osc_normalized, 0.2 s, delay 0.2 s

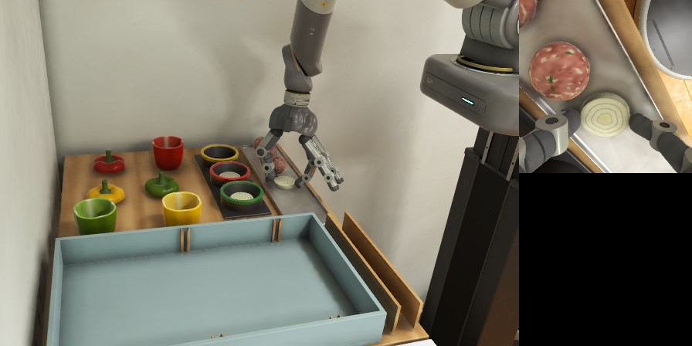R 410 -173 28, 10 14 -98, -82 57 0, 49, tips 0 -37 176, 30 123 159, 0 35 178, -30 121 159. Camera 835 862 596, -29 -84 -45, -95 29 7

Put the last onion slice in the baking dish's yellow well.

[0.004, -0.009, 0.150, 0.000, 0.000, -0.093, 0.58, 0.000, 0.000, 0.000, 0.000, -0.033, 0.022, 0.000, 0.000, 0.000, 0.000, -0.028, 0.024]
